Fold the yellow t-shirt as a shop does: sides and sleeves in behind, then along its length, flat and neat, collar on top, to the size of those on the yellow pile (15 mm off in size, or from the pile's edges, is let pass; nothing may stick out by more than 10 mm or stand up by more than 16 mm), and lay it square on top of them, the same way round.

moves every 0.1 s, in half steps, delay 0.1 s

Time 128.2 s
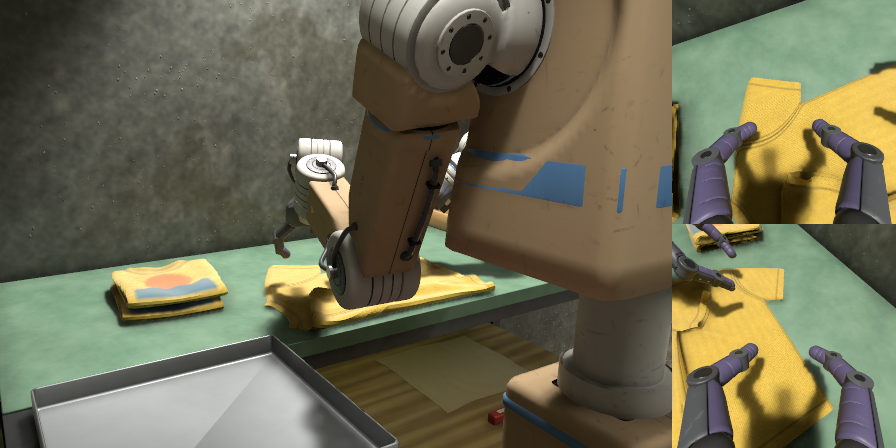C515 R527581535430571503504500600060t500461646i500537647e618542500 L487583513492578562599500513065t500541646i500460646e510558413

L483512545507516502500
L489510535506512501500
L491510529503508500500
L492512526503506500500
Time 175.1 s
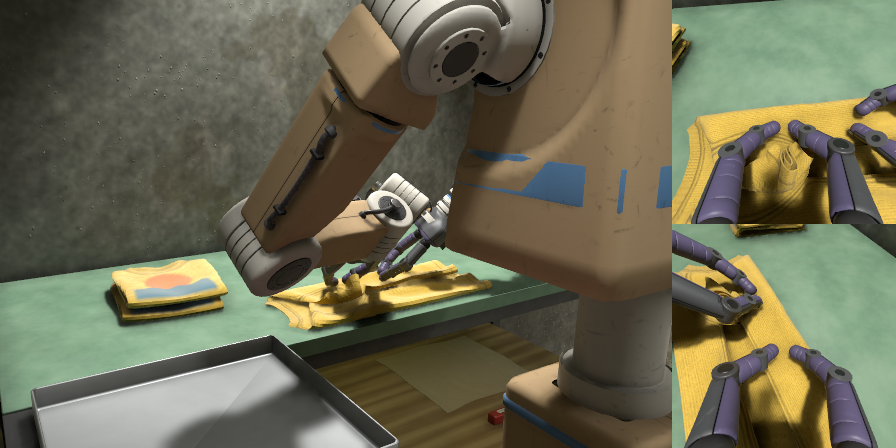C515 R522592511427569499497498600012t500486646i500514646e627547497 L502591498467571563588500547008t500513646i500488646e481550408

R500506497498502501500
R500504497
R500502497
hold
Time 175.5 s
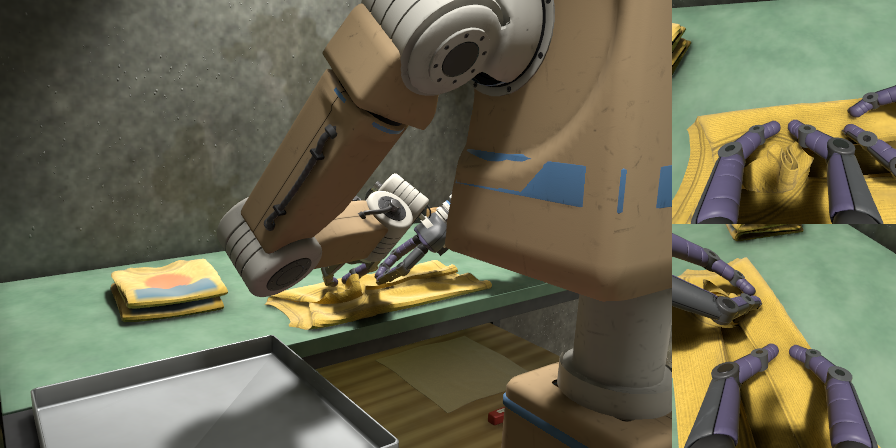C515 R522594511426567499498500600012t500486646i500514646e627548496 L502591497467571563588500547008t500513646i500488646e481550408

R502500499
R502498499
hold
hold
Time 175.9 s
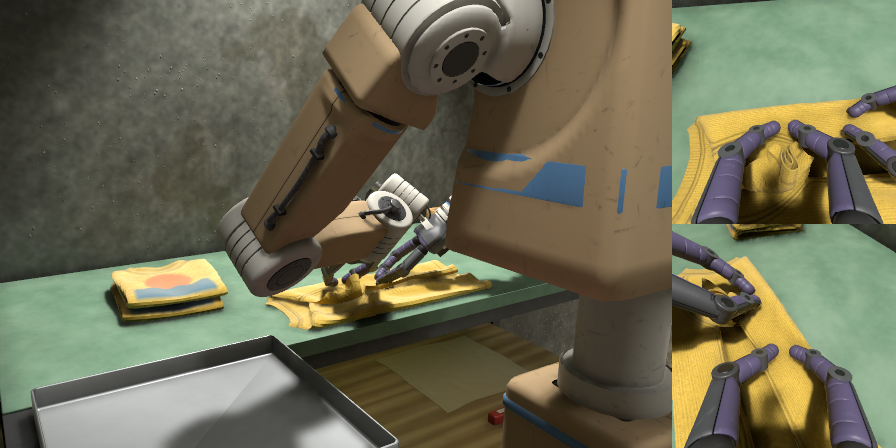C515 R522594511426567499498500600012t500486646i500514646e627549496 L502592497467571563588500547008t500513646i500488646e481550408

R502500499
hold
L502498493500502500500
L506498488500506500500
R500498497 L508498484500508500500
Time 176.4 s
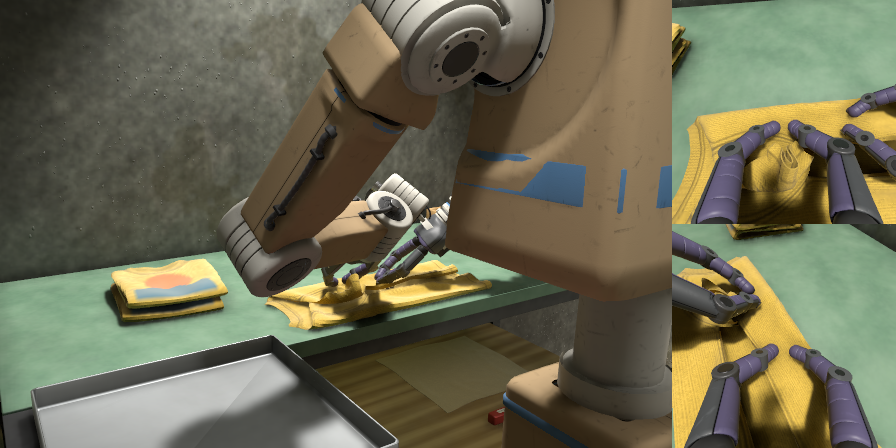C515 R522595511426567499498500600012t500486646i500514646e627549496 L502592497467571563589500546008t500513646i500488646e481550407

L509498479499508498500
L511498475497508500500
Ri500501501 L513498473498508501500
L511498475500510500500
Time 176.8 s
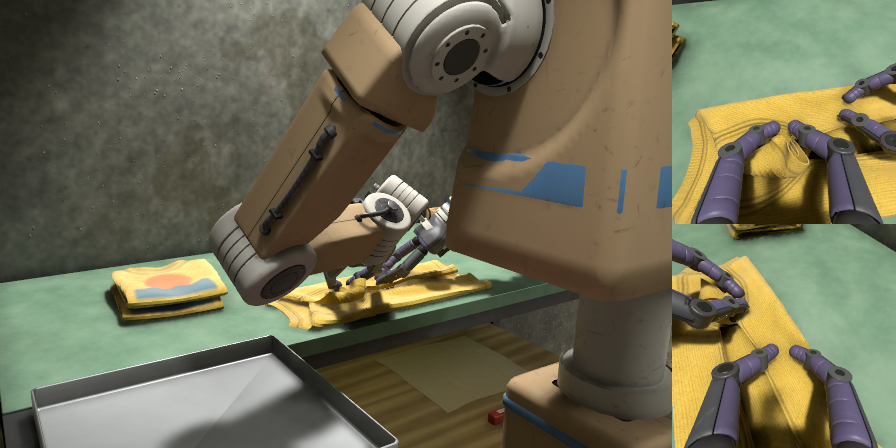C515 R522595511426567499498500600012t500486646i500514646e627549496 L504592493472572564591500541008t500513646i500488646e479551403

Rt500499500 L508498474500512500500
L510498473499514498500
L512496472499514498500
L510496470498514501500
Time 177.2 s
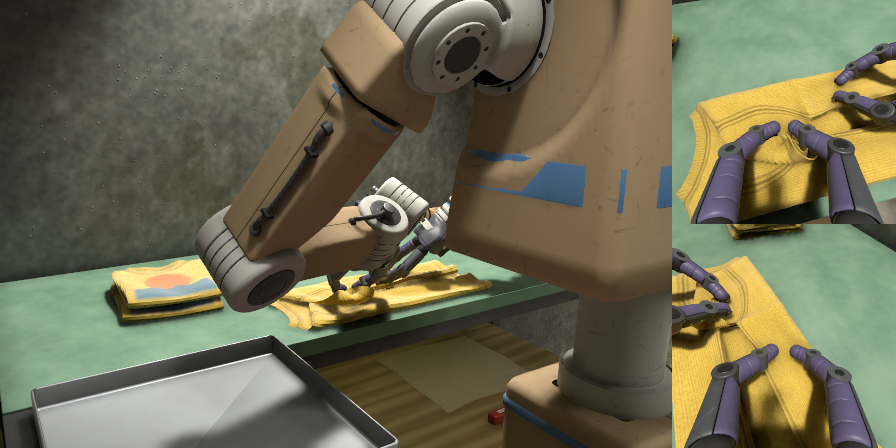C515 R522595511426567499498500600012t500486646i500514647e627549496 L506592488477572566594500533008t500513646i500488646e477552397

L510496473498514501500
L508496474500512500500
L510498473500510500500
L510498473500508500500
